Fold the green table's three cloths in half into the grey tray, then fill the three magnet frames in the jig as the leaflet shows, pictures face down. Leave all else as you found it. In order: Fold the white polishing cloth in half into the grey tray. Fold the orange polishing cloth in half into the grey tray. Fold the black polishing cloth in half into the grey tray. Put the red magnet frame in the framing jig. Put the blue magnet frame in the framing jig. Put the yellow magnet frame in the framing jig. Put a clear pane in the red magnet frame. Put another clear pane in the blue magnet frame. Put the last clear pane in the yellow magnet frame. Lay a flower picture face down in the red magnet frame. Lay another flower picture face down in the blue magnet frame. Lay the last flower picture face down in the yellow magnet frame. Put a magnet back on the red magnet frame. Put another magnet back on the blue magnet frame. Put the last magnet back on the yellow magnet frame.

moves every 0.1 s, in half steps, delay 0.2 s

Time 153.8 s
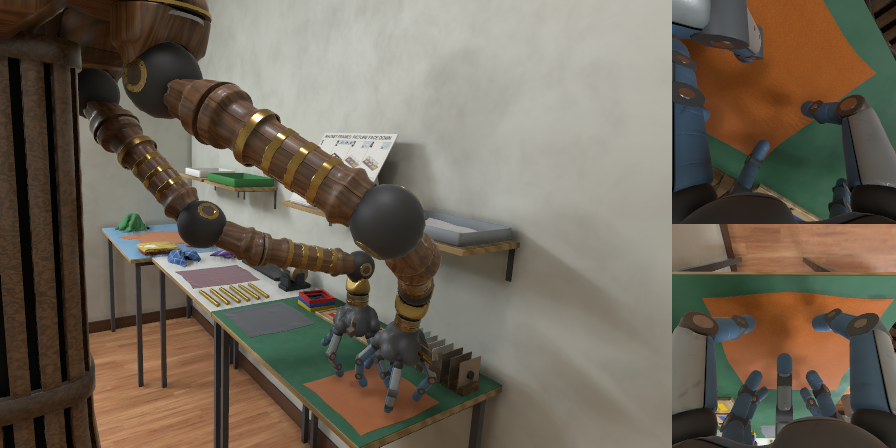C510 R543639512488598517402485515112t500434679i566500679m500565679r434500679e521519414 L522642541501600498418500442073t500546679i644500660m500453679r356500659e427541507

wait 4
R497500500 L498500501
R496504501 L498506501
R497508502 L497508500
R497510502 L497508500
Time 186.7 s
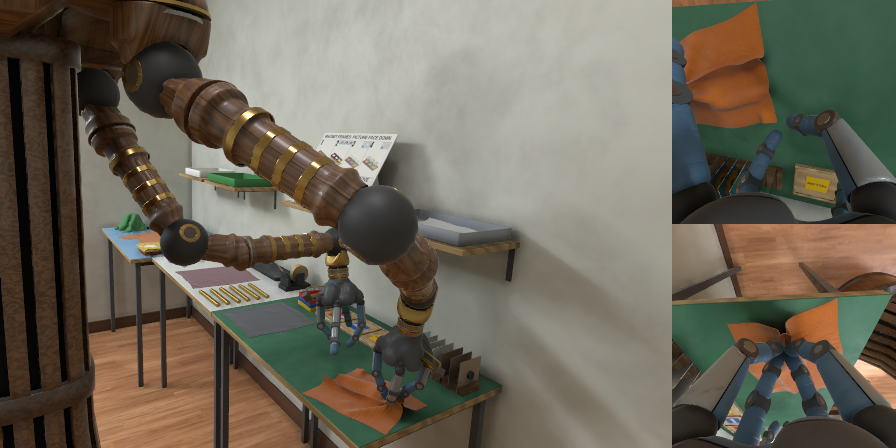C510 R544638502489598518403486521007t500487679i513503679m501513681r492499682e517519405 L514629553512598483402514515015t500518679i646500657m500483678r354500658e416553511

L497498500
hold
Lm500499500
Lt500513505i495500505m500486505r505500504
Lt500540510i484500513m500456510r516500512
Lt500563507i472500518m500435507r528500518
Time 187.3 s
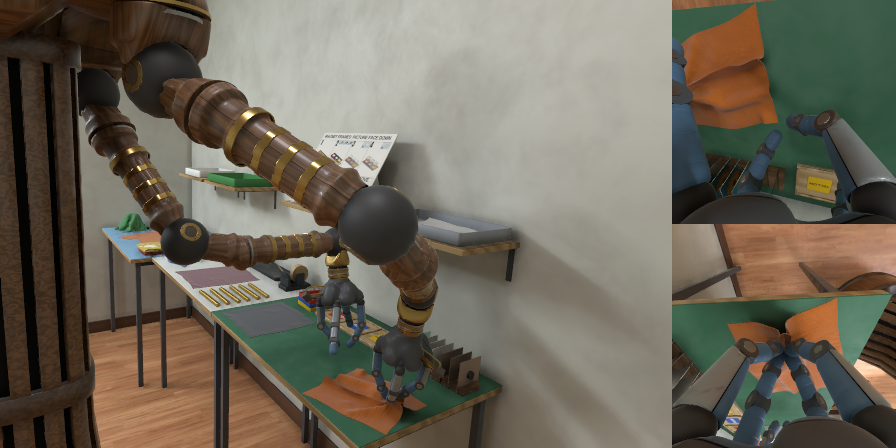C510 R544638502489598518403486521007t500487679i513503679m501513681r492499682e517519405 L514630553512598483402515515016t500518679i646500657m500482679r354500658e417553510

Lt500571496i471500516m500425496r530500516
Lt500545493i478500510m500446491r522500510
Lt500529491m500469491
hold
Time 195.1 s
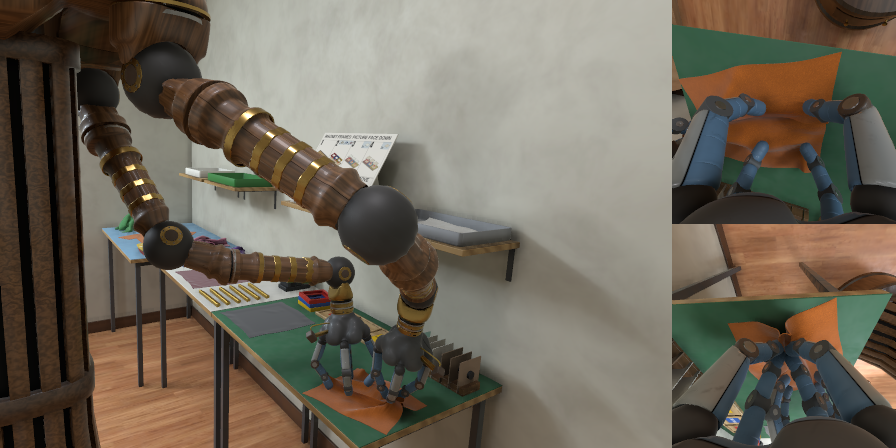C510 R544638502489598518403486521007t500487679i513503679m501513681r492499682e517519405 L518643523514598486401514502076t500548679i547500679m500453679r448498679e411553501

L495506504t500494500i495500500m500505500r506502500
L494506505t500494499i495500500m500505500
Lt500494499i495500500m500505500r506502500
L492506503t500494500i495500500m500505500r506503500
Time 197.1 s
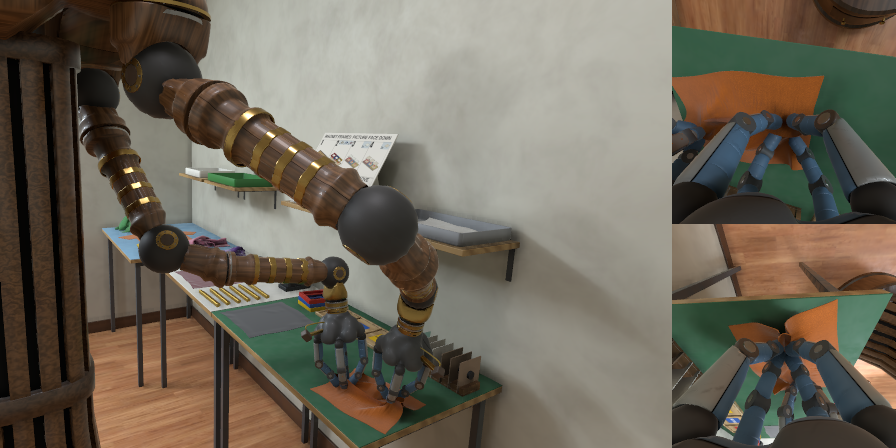C510 R544638503489598517403486521007t500487679i513503679m501513681r492499682e517519405 L515644527514598485401515502015t500517679i515500679m500482680r473497679e408556501

L494506505t500494499i493500499m500507499
Lt500494500i493500499m501507499
Lt500495500i491499501
L494506502t500494499i495499499m502503498
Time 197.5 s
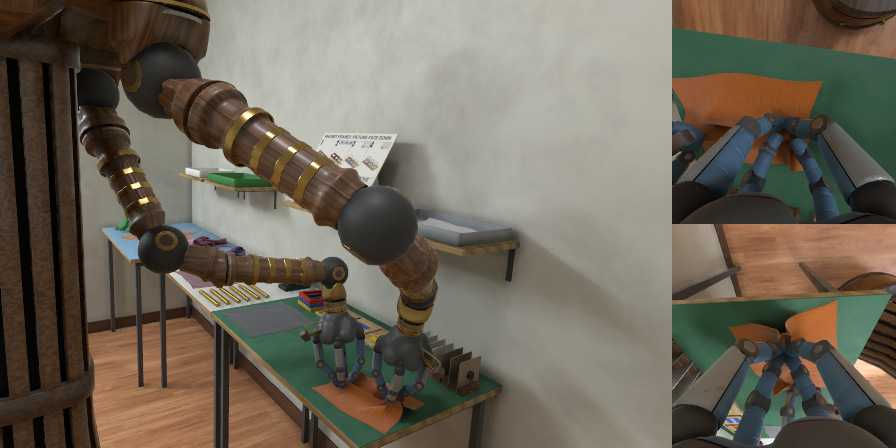C510 R544638502489598518403486521007t500487679i513503679m501513681r492499682e517519405 L514644527514598485401515502005t500511679i512501681m498486681r473497678e408556502

Lt500492500i496500496m502504497
Lt500490497i485501493m502514493r506502498
L497508502t500484489i469501485m502528485r520501491
Lt500476481i455502473m501540474r531501482
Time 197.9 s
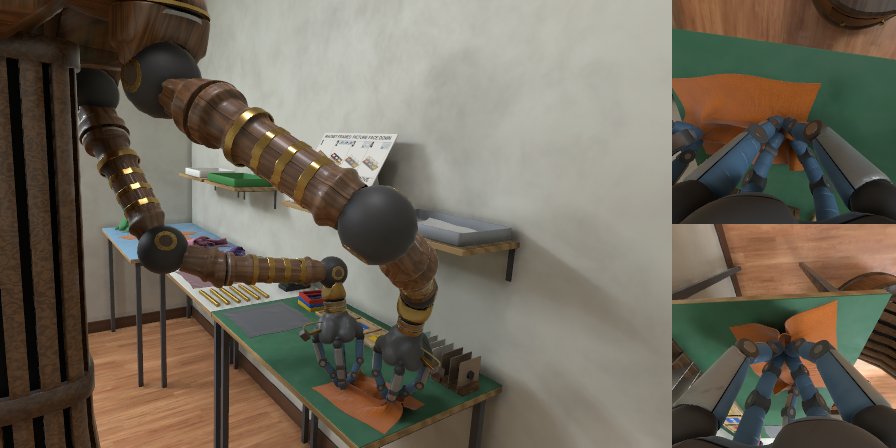C510 R544638502489598518403486521007t500487679i513503679m501513681r492499682e517519405 L514643527514598485401515502002t500507682i513498683m499485681r472499678e407556502

Lt500473480i452502468m503542470r529500482
Lt500473481i453501468
hold
hold
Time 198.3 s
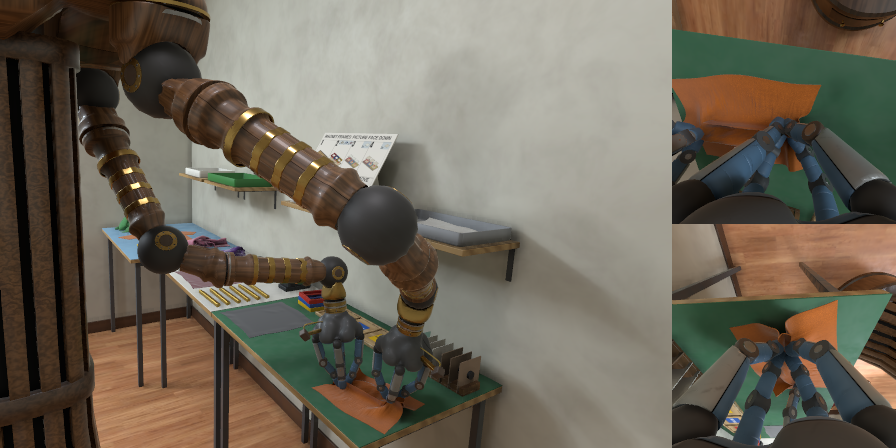C510 R544638502489598518403486521007t500487679i513503679m501513681r492499682e517519405 L514644527514598485401515502000t500507680i509499683m496488681r479500676e408556502

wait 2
R497496500 L498502504
L498500504
R497492500 L498494504
R497490500498500501500 L498488507
R497488500 L499482508501502502500
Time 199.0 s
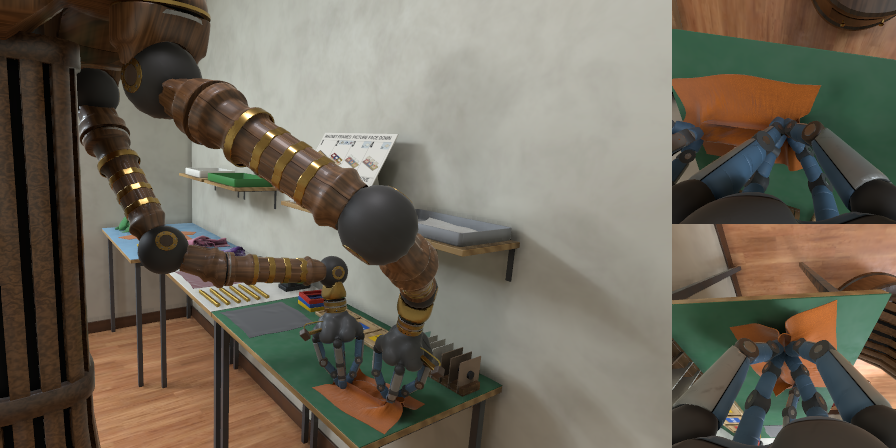C510 R544637502489598518403486521007t500487679i513503679m501513681r492499682e517518405 L514643527514598485401515502000t500507680i509499683m496488681r481500675e408556502

R496488498499498498500 L501478507501504502500t500476484i457501472m504538473r522500487
R496486498 L503476508503506500500t500481488i466501480m504530481r514500492
R495486496496498498500 L503478508503506500500t500486492i474501486m504523487r508500497
R495488496496498498500 L503478510502506503500
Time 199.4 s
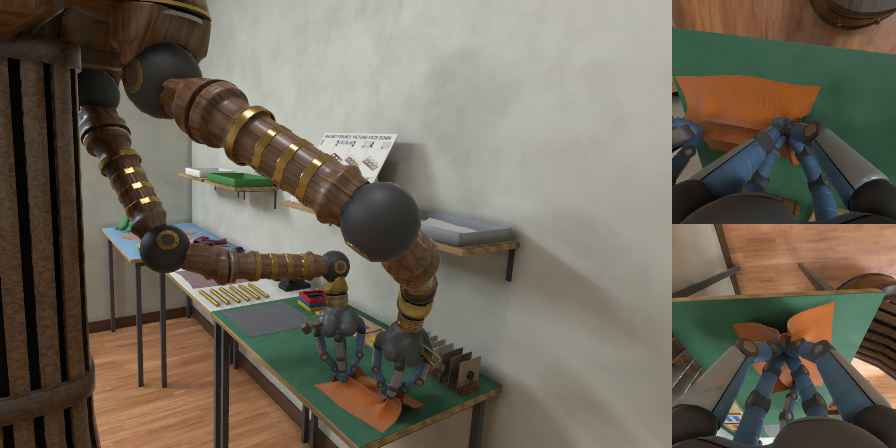C510 R544635502489598517403486520007t500487679i513503679m501513681r492499682e518517405 L515639529513598485401514505000t500507680i509499683m496488681r481500675e409555502

R495488496496496498500 L504480512502506503500
R495488496 L504480512504508502500
R495488496498498497500 L504480512504508502500
R495490496498496497500 L504484512504508502500
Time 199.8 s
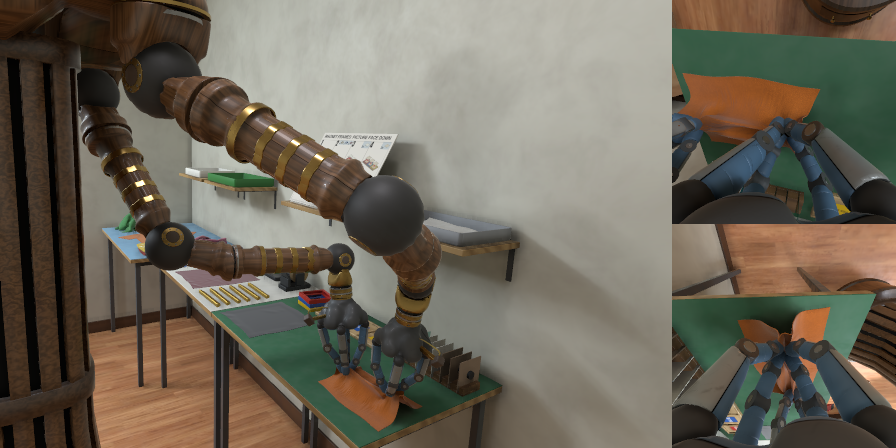C510 R543632501490599514402488518007t500487679i512503679m501513681r492499682e519515405 L516635531510599487401512510000t500507680i510499683m496488682r481501675e412554503

R495490496496496498500 L503486510504506502500
L499490508501504502500
R496496498 L499492506
R496496498t500514492i482496489m499477486r523501486 L500496503500502500500t500484490i471501484m504525485r510499495
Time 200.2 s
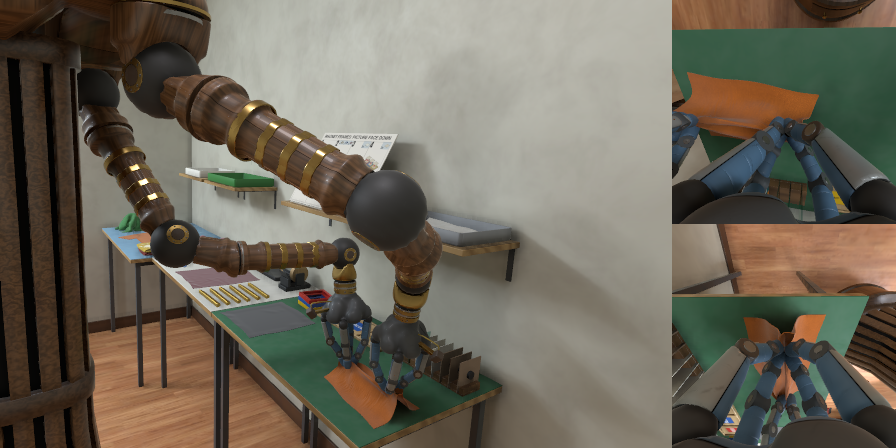C510 R543631501491599512402489517007t500487679i512504679m501513681r492499682e520513404 L517632533508599489402510515000t500507680i510499683m496488682r481501675e414553504

Rt500517490i479496486m499474483r527501483 Lt500481489i467501482m504528482r513499493
Rt500519489i475496484m499471481r530501480 L496498501t500479487i464501478m504532479r517499491
Rt500521487i472496481m499468478r534501477 Lt500477485i460501475m504535476r519499489
Rt500523485i470496478m499465475r537501474 Lt500475483i456501471m504538473r522500486
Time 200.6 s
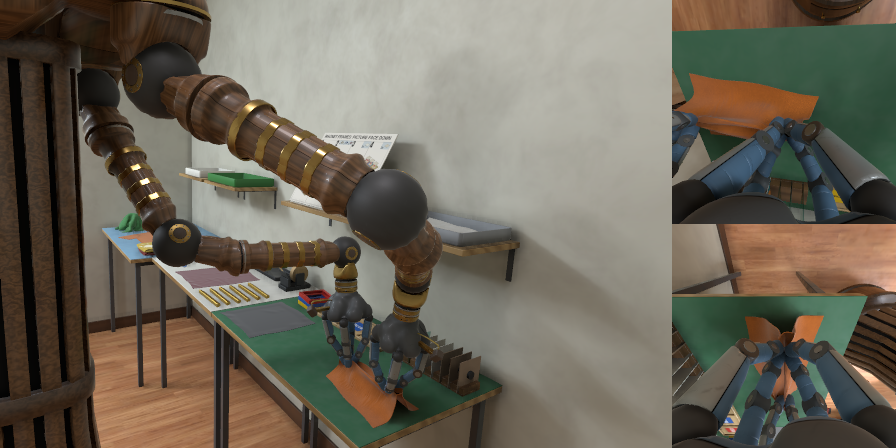C510 R542631500491599512402489517006t500487679i511504678m501513681r492499682e520513404 L518632534508599489402510516000t500507680i510499684m496488682r481500675e414552504

Rt500525483i467496475m499462471r540501470 Lt500473481i453501467m504541469r525500483
hold
Lr525500484
hold
R497494500 L498492501
R497488500500500497500 L498486501502500499500
R497478500 L497478500503500498500e503492490
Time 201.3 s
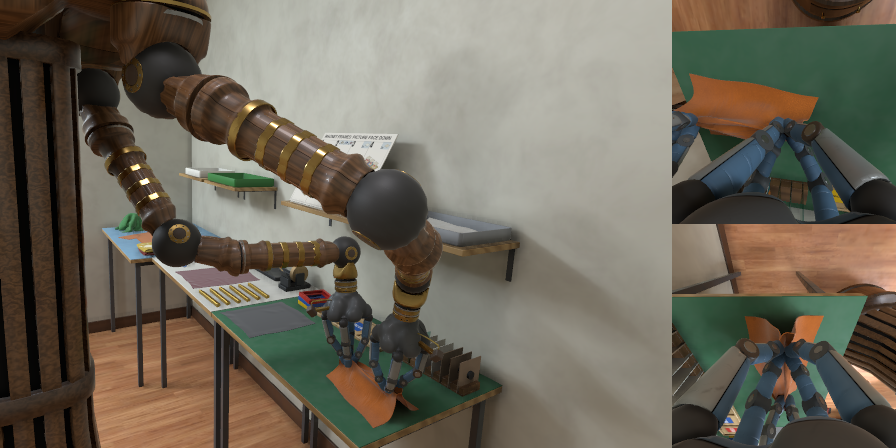C510 R542630501491599512402489517006t500488679i511504678m501513681r493499682e520513404 L518631534508599488402510516000t500507680i509499683m496488681r482500675e414552504

R496472498500500497500 L497472500
R498466497502500496500 L499464498502500496500t500478486i461501476m504534477r518500490
R496460498504498495500t500522485i470496478m499465474r536501473e502476483 L497458500504500495500t500484490i471501483m504526484r510500495
R496458501504498495500t500519488i474496483m499469479r532501479 L496456498504500495500t500486491i473501485m504523486r508500496
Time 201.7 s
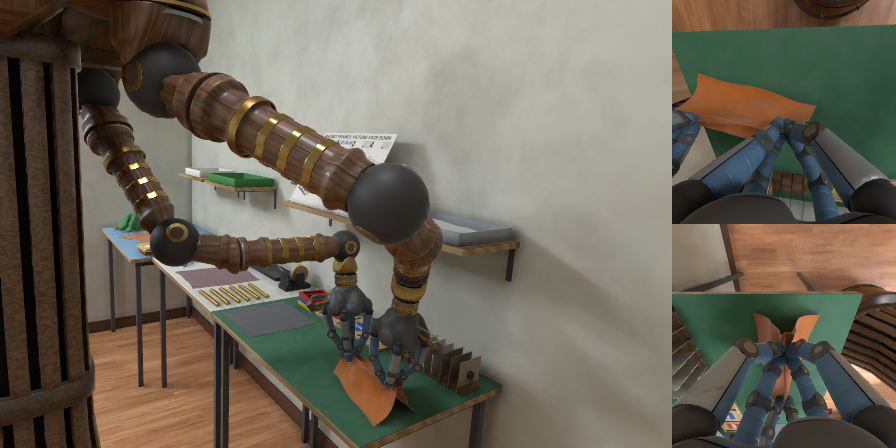C510 R542626500493599512402491517006t500488679i511504678m501513681r493499682e520511403 L518627534510599490402511516000t500507680i509499683m496488681r482500675e414552502

R494458499504500495500t500521486i471496480m499466476r535501475 L499458498505500496500
R494458499504500495500t500520487i473496481m499468478r533501477 L499458498505500496500i473501486
R494460499504500495500t500515492i481496488m499476485r525501485 L499458498504500495500
R497458500504500495500t500512493i484496490m499479487r521501487 L497458500504500495500e499492486
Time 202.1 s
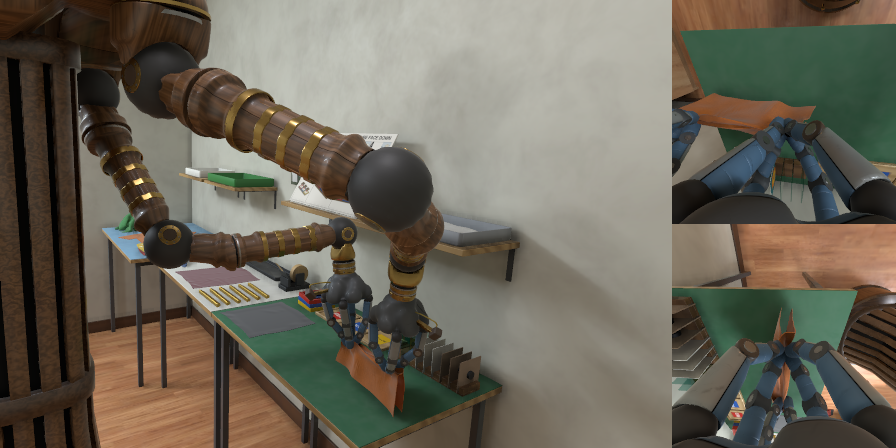C510 R542617500497599515401495516006t500488679i511504678m501513681r493499682e520506398 L518617534513599493402514517000t500508680i510499683m495488681r481501675e412552500

R497458500504500495500 L496458498504500495500
R494458499505500494500 L496456498504500495500
R494458499505500494500 L497458500504500495500
R497462500504500495500 L497462500504500495500
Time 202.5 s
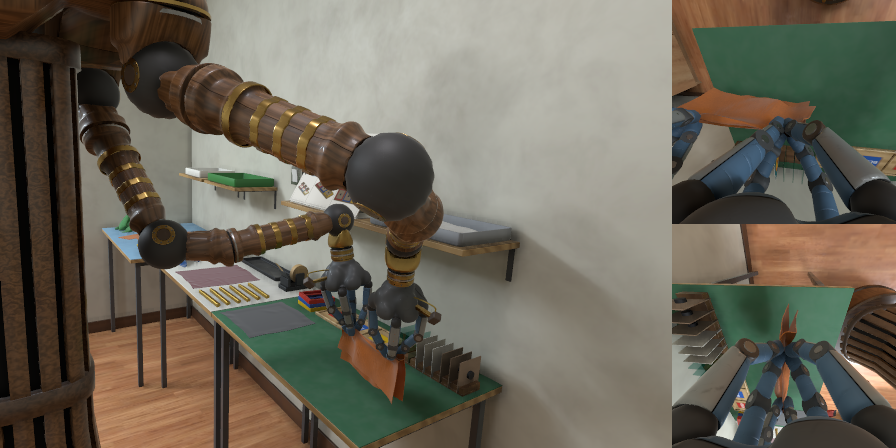C510 R542607500502598518401499516007t500487679i512504678m501514681r492499682e518500393 L518607533518598496403518517000t500508680i510499684m495489681r481501675e409552496

R496470501502500496500 L497470500504500495500
R496478501502500496500 L497478500
R498484501 L497484500503500498500
R498490501
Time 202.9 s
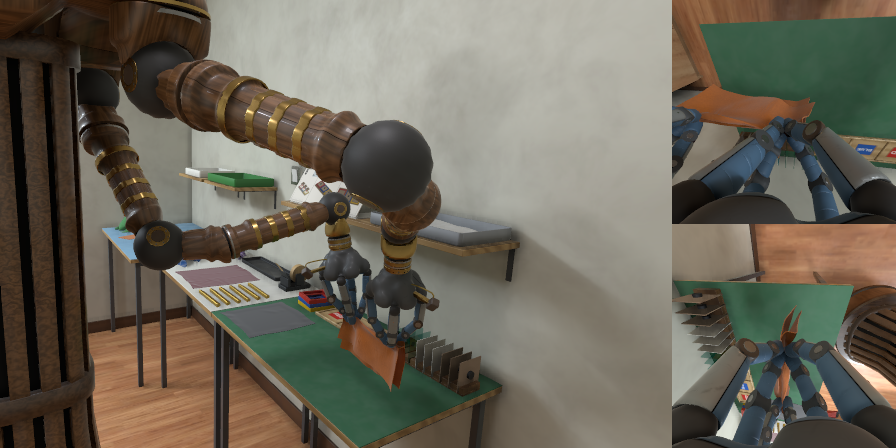C510 R541601500506598520401503516007t500487679i512504678m501514681r492499682e517497390 L518600533521598498404521518000t500508680i510499684m495489681r481501675e408552495

hold
L496498501
hold
hold
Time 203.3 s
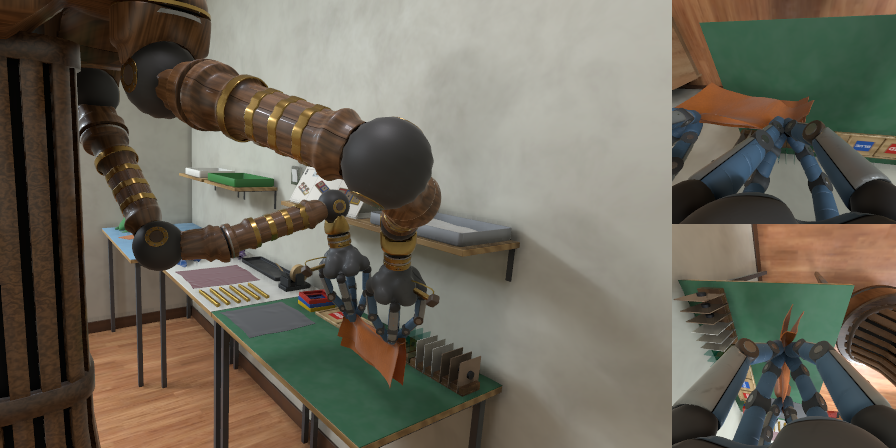C510 R542600500506598521401503516007t500487679i512504678m501514681r492499682e517497389 L518600533522598499404522518000t500508680i510499684m495489681r481501675e408552495

hold
R497498500502500499500
hold
hold
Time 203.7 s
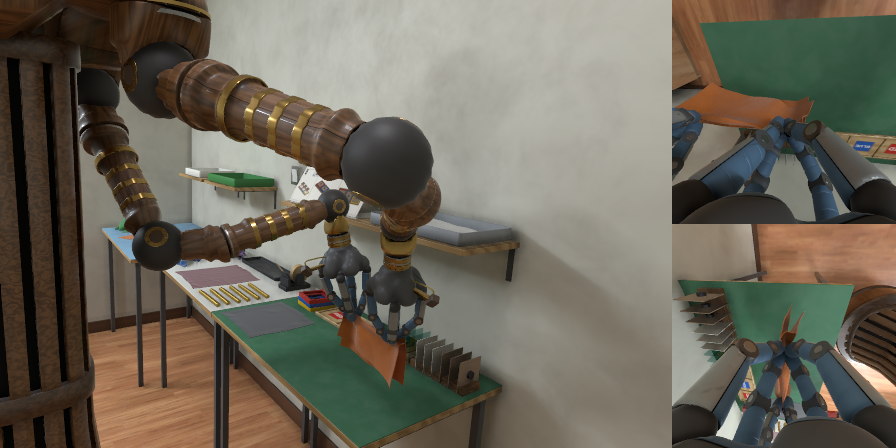C510 R542600500506598521401503516007t500487679i512504678m501514681r492499682e517497389 L518600533522598499404522518000t500508680i510499684m495489681r481501675e408552495

hold
hold
hold
hold
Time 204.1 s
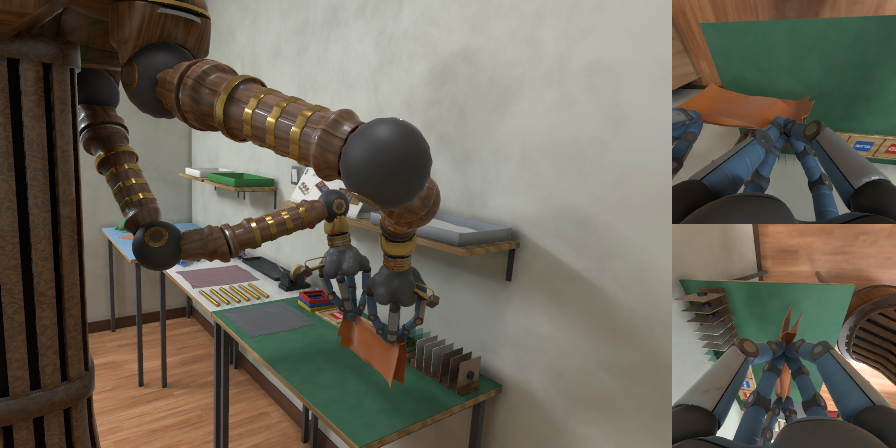C510 R542600500506597521401503516007t500487679i512504678m501514681r492499682e517497389 L518600533522598499404522518000t500508680i510499684m495489681r481501675e408552495

R496490501 L497490500499500498500
R494480499500500497500 L497480500500500497500
R496466498502500496500 L497466500502500496500e504490489
R497454500504500495500 L494456499504500495500e505488486
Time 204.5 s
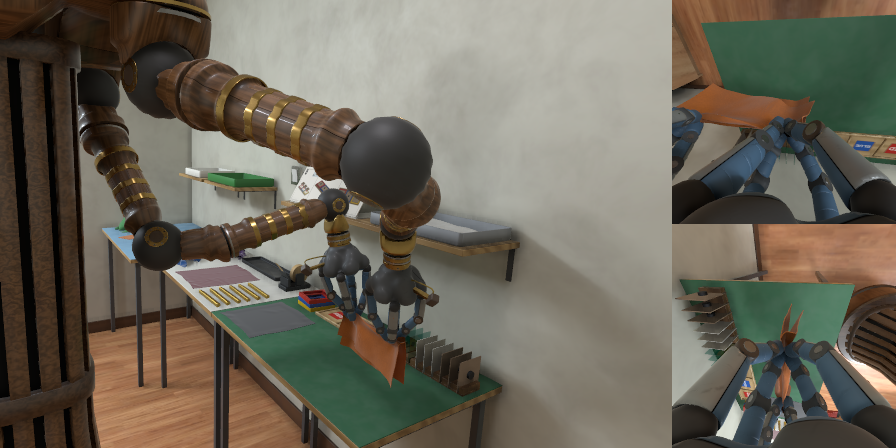C510 R541598500507597521401504516007t500487679i512504678m501514681r492499682e517496388 L518598533523597499404523518000t500508680i510499684m495489681r481501675e408552494

R496444501504500495500 L494446499504500495500
R494438502504500495500 L494438499504500495500
R496436501505500494500 L496434501505500494500
R496434501505500494500 L496434501505500494500t500484491i471501484m505525485r510499495
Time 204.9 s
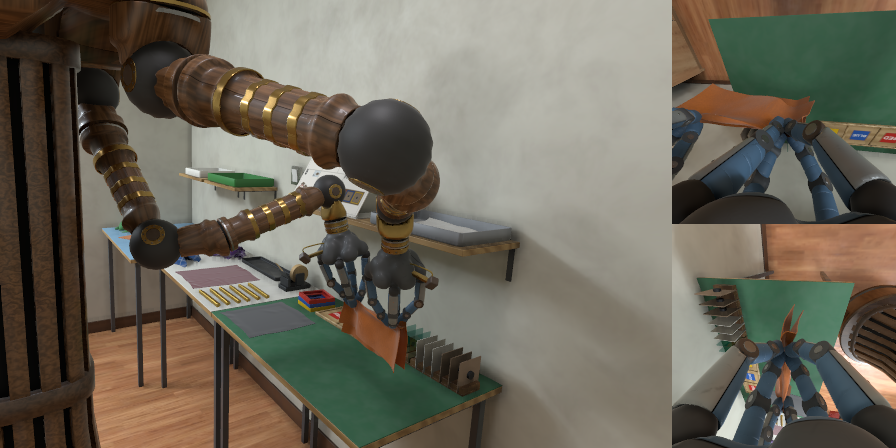C510 R541586500511596524402507516007t500487679i512504678m501514681r492499682e515491385 L518586533527596502405526518000t500508680i510499684m495489681r481501675e408550492

R496434501505498494500t500515491i481496488m499476485r525501485 L497434502505500494500e512482486
R495434504505498494500t500513493i484496491m499479488r521501488 L497434502505500494500t500485491i473501485m505523486r508499496e513478485
R495434504505500494500t500515491i481496488m499476485r525501485 L496434501505500494500e513480487
R495434504504500495500t500513493i484496490m499479487r521501487 L497436502505500494500
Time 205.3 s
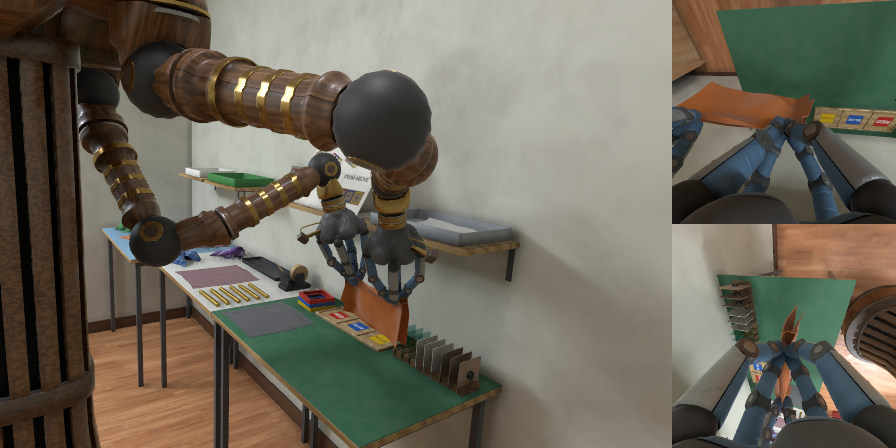C510 R541572501516595528402512516007t500487679i511504678m501514681r492499682e514484381 L518572533532595505407530520000t500507680i510499684m495489681r481501675e409548489

R495434504504500495500e496460488 L497436502504500495500
R498434504505500494500t500515491i480496488m499476485r525501484 L496434505504498495500
R496436505505500494500t500513493i484496491m499479488r521501488 L496434505505500494500
R496436505504500495500t500514492i482496489m499477486r523501486 L495436504505500494500
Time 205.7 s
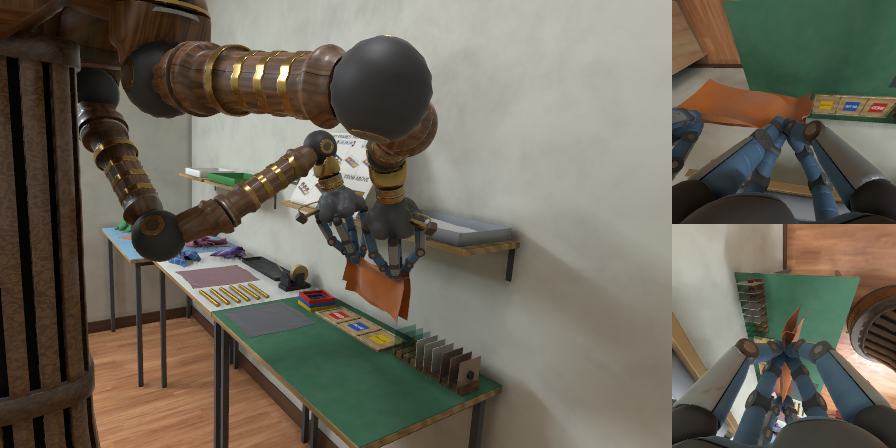C510 R541557502520593531403516516007t500487679i511504679m501513681r492499682e512475378 L518558534536593508408534520000t500507680i510499684m495489681r481501675e412544487

R495434506504500495500t500513492i484496490m499479487r521501487 L496434505505500494500e521474488
R495434506505500494500 L498434507504500495500e523470487
R498436507505500494500t500514492i482496489m499477486r523501486 L498436507504500495500e522472493
R499434508504500495500t500513493i484496491m499479488r521501488 L498436507505500494500e522474496
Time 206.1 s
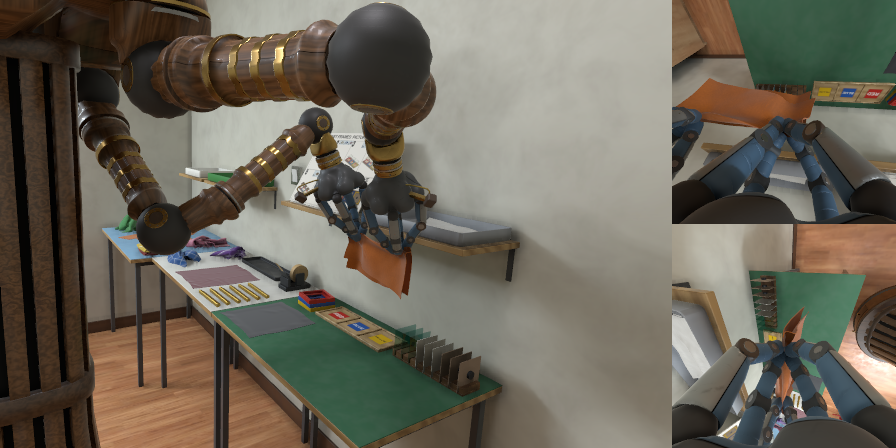C510 R541543503524591534403519517007t500487679i511504678m501513681r492499682e511468377 L518543535540591511410537522000t500507680i510499684m495489681r481501675e415539485

R499436511504500495500 L499434508505500494500e524472494
R500436510504500495500t500514492i482496489m499477486r523501486 L500434510504500495500e525456483
R501436512504500495500t500517490i479496486m499474483r527501483 L501436512504500495500e524444472
R503436513504500495500t500513492i484496490m499479487r521501487 L504436512504500495500e523448477
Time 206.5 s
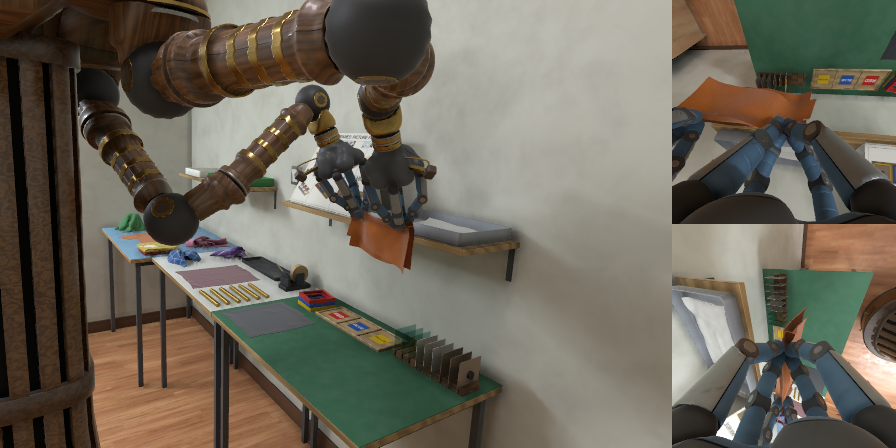C510 R542529505528589536404523518007t500487679i511504679m501513681r492499682e511461377 L518529538544589514411540523000t500507680i510499684m495489681r481501675e420532483

R505438516504498495500 L505436514504500495500e524440476
R509438518504498495500 L508438517505498496500e525440480
R512440521505500496500t500513493 L510440520505498496500t500484491i471501484m505524485r510499495e526444488
R514442525503500498500 L517444525t500485491i473501485m505523486r508499496e527436486
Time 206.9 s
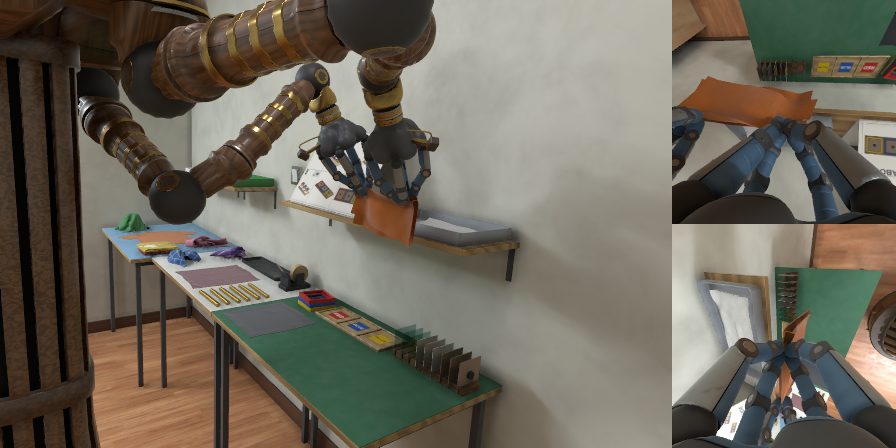C510 R544515508531587538405526518007t500487679i511504678m501513681r492498682e511454378 L520515541547587516413543524000t500507680i510499684m495489681r481501675e425519477

R523450530502500496500 L523452530502500496500e530440497
R533460535 L531460534t500484491i471501484m505525485r510499495e533458517
R539472538502500499500 L539470538t500485491i473501485m505523486r508499496e536470530
R545480538 L545480538502500499500e535472531
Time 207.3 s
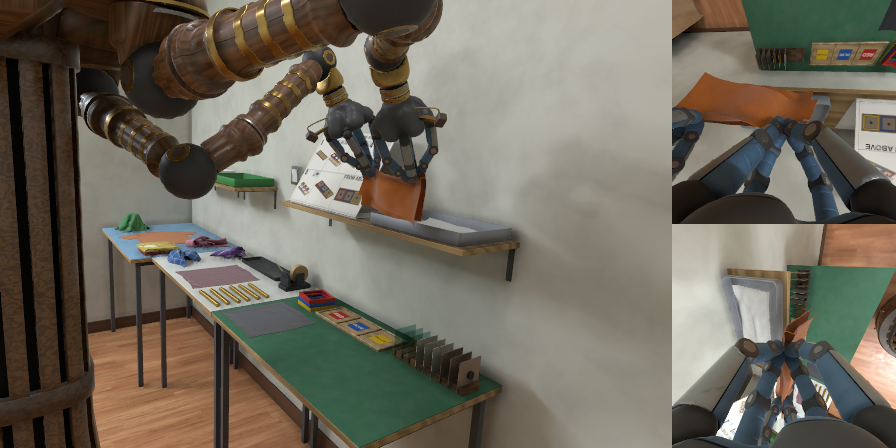C510 R549505515533586540406527518007t500487680i511504679m501513681r492498682e515448384 L526505547548586518413544524000t500507680i510499684m495489681r481501675e432507478

R546488540 L545488538502500496500t500484491i471501484m505525485r510499495e532476531
R545494538502500496500 L545494538t500482489i467501481m505528482r513499493
R545498536t500516491i481496488m499476485r525502485 L547498537t500479487i463501478m505531479r516499491
R545500536t500518489i477496485m499473482r529502481e525510539 L547500537t500477485i460501474m505535476r519499488
